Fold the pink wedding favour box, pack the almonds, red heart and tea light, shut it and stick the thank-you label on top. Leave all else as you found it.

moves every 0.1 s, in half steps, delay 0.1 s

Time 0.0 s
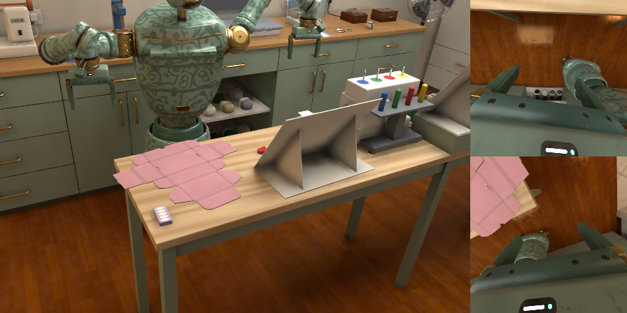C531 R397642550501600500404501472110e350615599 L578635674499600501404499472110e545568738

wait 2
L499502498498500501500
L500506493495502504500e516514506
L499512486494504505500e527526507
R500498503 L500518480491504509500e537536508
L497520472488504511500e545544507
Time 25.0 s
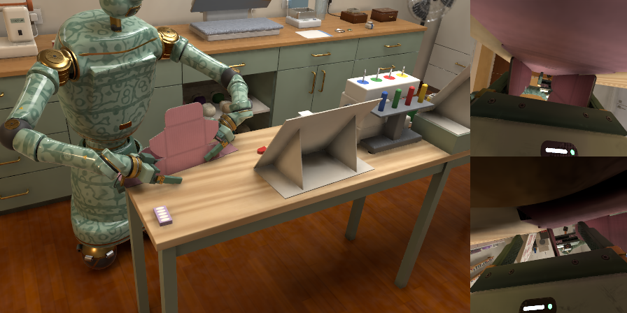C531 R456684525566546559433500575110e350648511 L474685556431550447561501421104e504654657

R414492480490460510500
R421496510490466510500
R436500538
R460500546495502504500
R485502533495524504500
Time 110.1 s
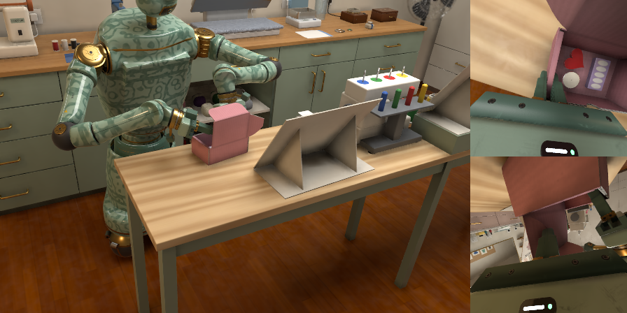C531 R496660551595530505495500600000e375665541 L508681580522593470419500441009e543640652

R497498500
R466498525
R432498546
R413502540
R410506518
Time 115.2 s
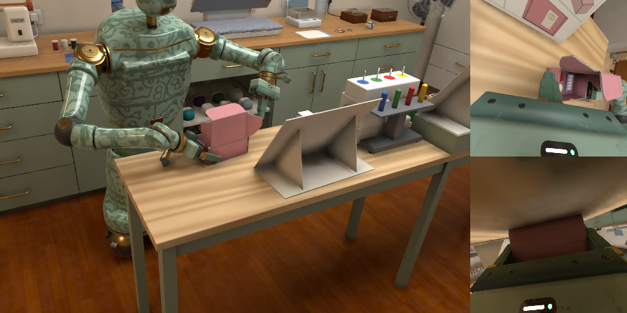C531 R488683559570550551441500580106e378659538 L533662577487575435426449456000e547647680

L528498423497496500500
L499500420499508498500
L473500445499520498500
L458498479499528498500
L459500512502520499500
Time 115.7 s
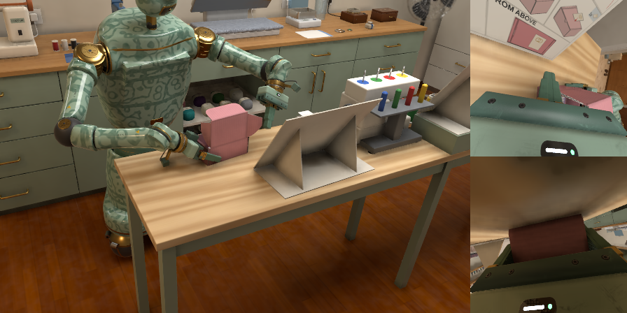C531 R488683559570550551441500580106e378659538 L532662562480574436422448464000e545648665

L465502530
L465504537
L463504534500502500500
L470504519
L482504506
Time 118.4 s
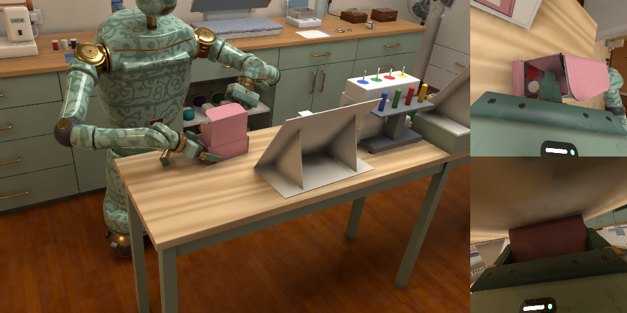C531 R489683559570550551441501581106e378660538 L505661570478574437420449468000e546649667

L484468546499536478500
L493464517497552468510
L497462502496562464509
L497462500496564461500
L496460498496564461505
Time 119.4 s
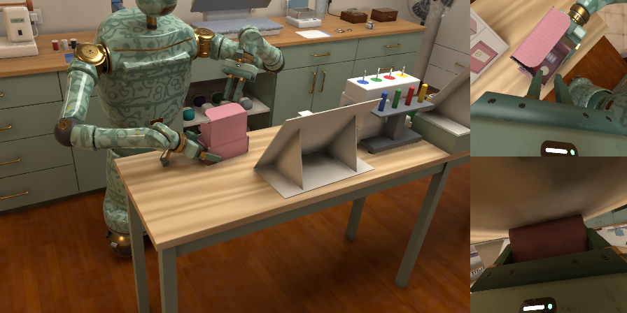C531 R489683559570550551441501581106e378659538 L502642578473587458419504559024e545632655

L500476476511540467500
L501486453523518471504
L501494443530504473500
L502496442531500475504
L502496442530500476500
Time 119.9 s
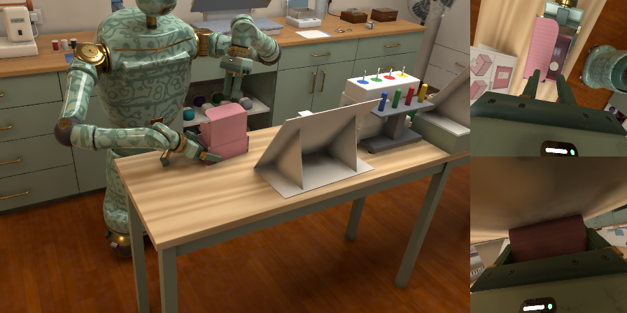C531 R489683559570550551441501581106e378659538 L502638568489597479440510579038e535615636

L500496446528500477504
L500498466518500484500
L499498486
L502500499500498497500
hold
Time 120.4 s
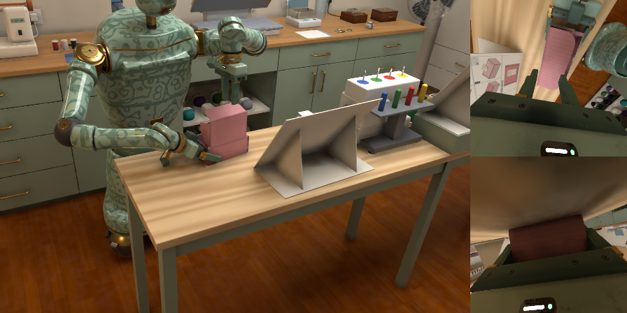C531 R489683559570550551441501581106e378659538 L502637559503600496442505581042e524607626

hold
hold
L503536498502500503496
L504572495507502507500
L503590498e509570491
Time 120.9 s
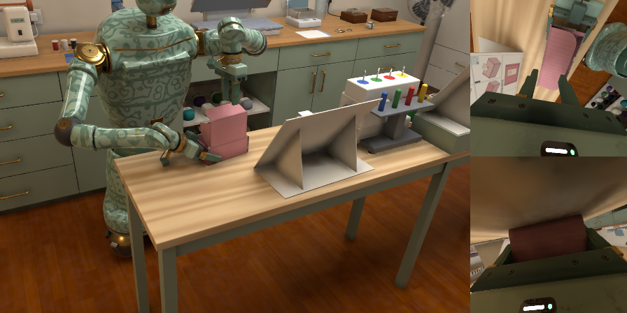C531 R489683559570550551441501581106e378659538 L503642558502600498441503581038e524612625

L500582503e512568499
L491556514495500496500
L482526526489500491500
L478512531485500489500
L478516531485500489500
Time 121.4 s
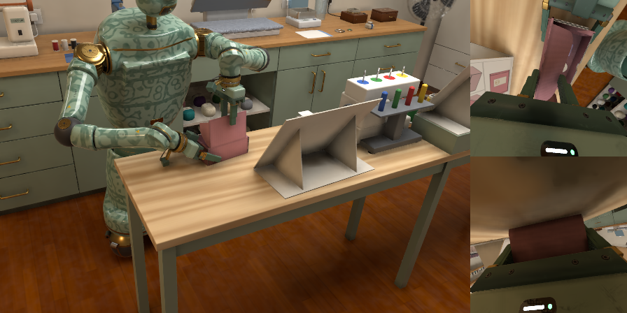C531 R489683559570550551441500581106e378659538 L501657562504600494442507581039e530622629

L480520527485500489500
L484522522486500491500
L486522518489500491500
L486524515490500493500
L488526514493500493500
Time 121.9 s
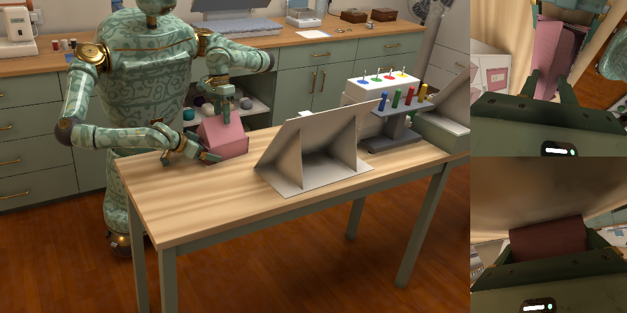C531 R489683559570551551441500581106e378659538 L496661568514597480443525579039e534627634

L491526514495500496500
L489524513500500500500
R500502503502500499510 L491520514506500505500e500516500
L486518518514500509500
L482516523519500513517
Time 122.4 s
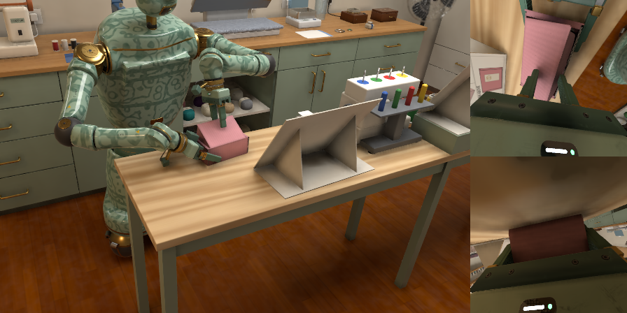C531 R488684559569550551441500581110e378660538 L494667571515597479444526579039e534630635

R500496503499502498500 L484512522518500514500
R501496502499504498500 L487512517517500513520
L494514509511500509500
L496516505508500504500
L498518504
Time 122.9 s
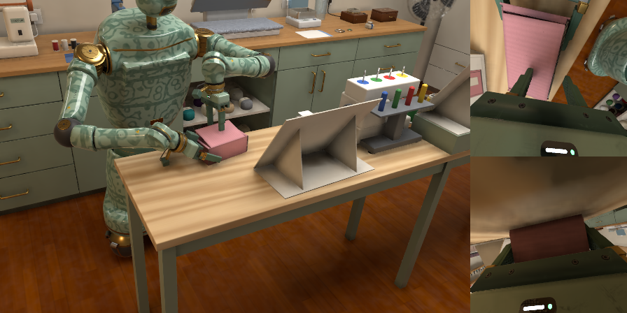C531 R489683559571550550442500581110e378660538 L491670575505600492442510581060e534631634

L500518503
L500512503
L500506500
hold
hold
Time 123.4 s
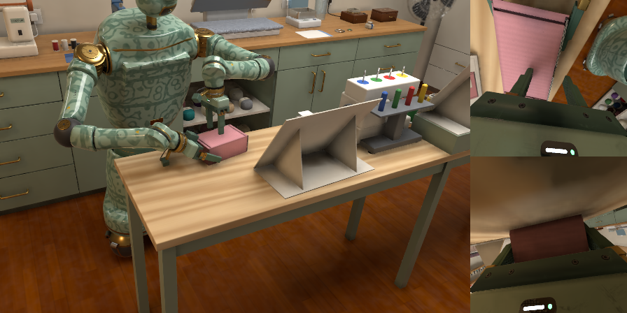C531 R489683559571550550442500581110e378660538 L491673576505600493442509581060e534632634

R475496486500498500500 L505464511496496498497
R452492471500496500500 L514430519491492494500
R441476463500496500500 L544422520482494486500e527452537
R443464462500496500500 L573438516475498479492e534480554
R444450459 L591446513469500478500
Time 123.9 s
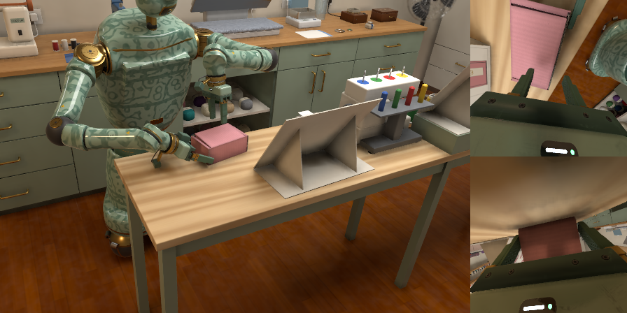C531 R481681554570550551441501580110e371658537 L495662578511598486440517578057e537625638

R448438461 L593446512468500476491
R469424471498500504500 L591446513469500473500
R497412485494500509460 L591450516470500475488
R513408493491498511460 L587466531473502480500e525536578
R515412497493498510460 L581484548478504484500e523550594
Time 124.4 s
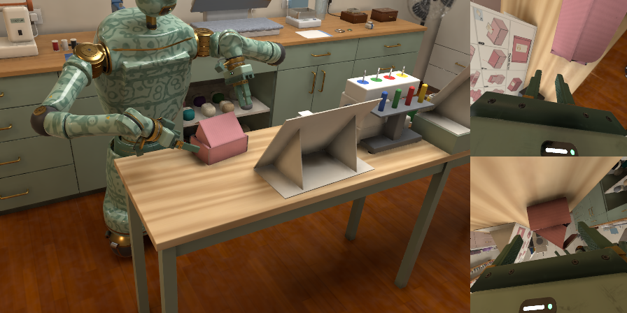C531 R472662545567554550440500580096e366644533 L521648582532585457448553567028e548628661

R509442499495500506460 L577500563482506486500
R502478499498502504460 L573506571486508488500
R500498500500500500460 L571510575487508489500
R500500500500500500479 L571510575487508492500
L573512573487508492500
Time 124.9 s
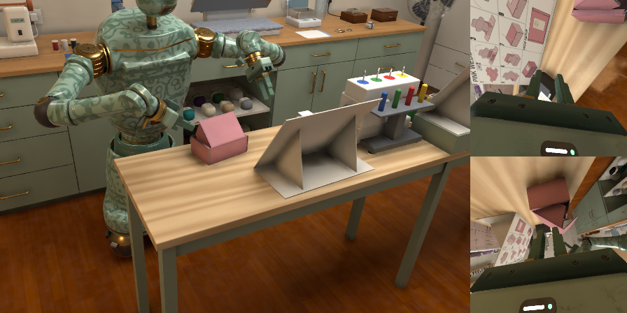C531 R473652545565559549439500580008e369640532 L541648599537573443459568561028e548637695

R500498503500500500500 L572510576486508491500
L570508573486508491500
R498500501 L570506573486510491500
L571506572486510491500
L568510567486508491500
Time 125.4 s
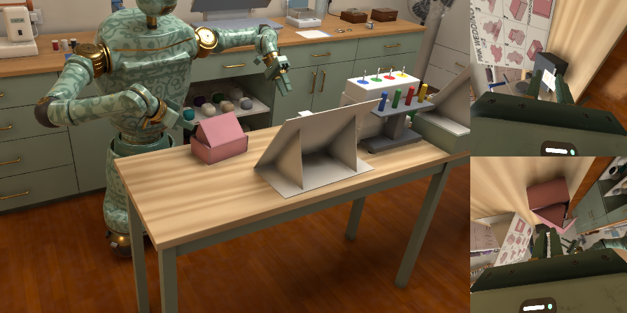C531 R473652545565559549439500580008e369640532 L561652619538563432469578555028e533614731

L554538530489504495500
L533562491
L514554478
L503524488500500500500
hold
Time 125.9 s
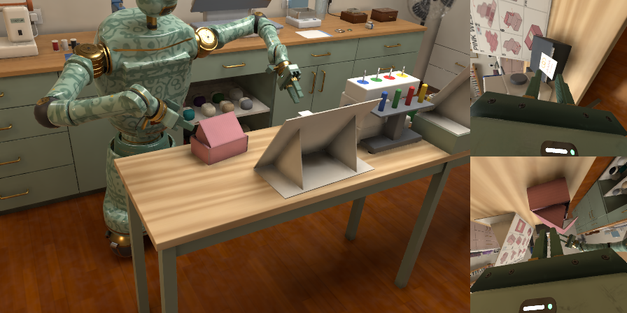C531 R473652545565559549440500580008e369640532 L571662622537558427473582551028e532615731

hold
hold
hold
hold
R490542497504486495500
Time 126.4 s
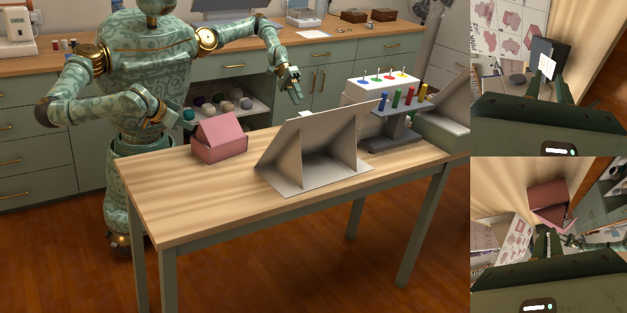C531 R473652545565559549439500580008e369640532 L570662622537558427473582551028e532615731

R483588493509472491540 L500500500
R479610491510468490540
R486604498510472490540 L500492503
R512586516505482494540 L492458516
R535566531500494497540 L480426524e470460524
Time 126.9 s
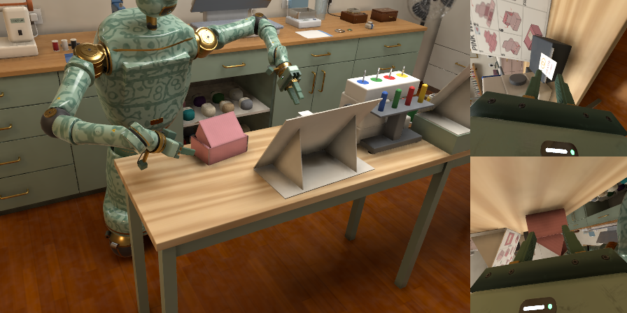C531 R471676544556549567423500564082e373652535 L570659623537558427473582551028e531613732

R549538541500500500529 L460428506505496504500
R548520542 L440450479513494508505
R529510531498502501500 L432472460517494510500
R504502519 L432482457515492511500
R493498515499508498500 L434482459515490511507e572630391
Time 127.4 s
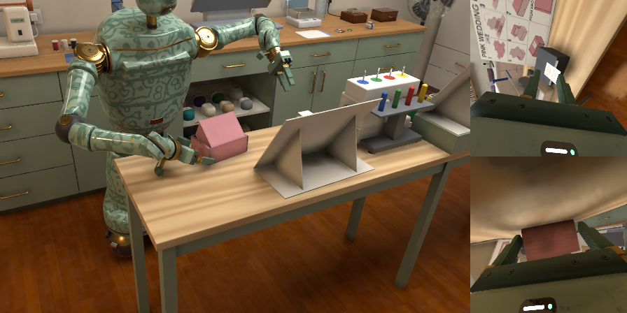C531 R480682553556550566423500564110e380656536 L556647618537567435465574557033e537621725

R498500511500516500500 L430482454517490513500e567612350
R504500509500522500500 L421480446519492513506e557558333
R507498510500526500500 L417476444521490512500
R511498512500522500500 L417474444521490512506
R522500516500512500500 L419474445520490510500
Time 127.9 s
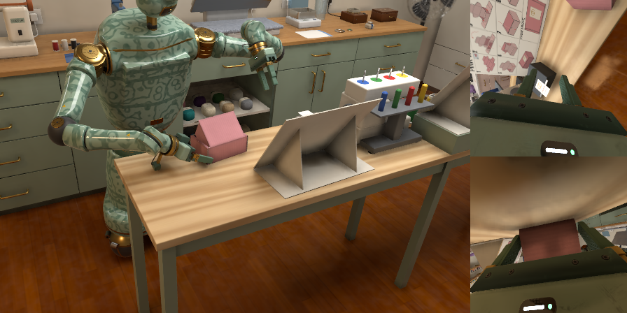C531 R481682556567550555436500577110e373659537 L536641604533581451452559565052e550632686

R531502519 L419482445521490512507
R531502522 L415494448522494514500
R523500518 L414506449522498516512
R513498511 L411514448521500519500
R504500502499500498489 L411520448520500518513e464480405
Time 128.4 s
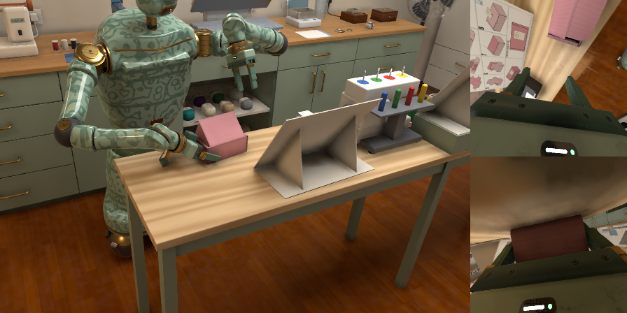C531 R488683560568550554438500578110e379660538 L513641590524592470443538573071e546615657

R500502497 L412524450516500516500e459494409
R502502496 L413528452514500512506e455500414
L417534454510500510500e457508423
R500502497500500500493 L430532461506500508500e464516440
R500502500500500500504 L459520478e478512466
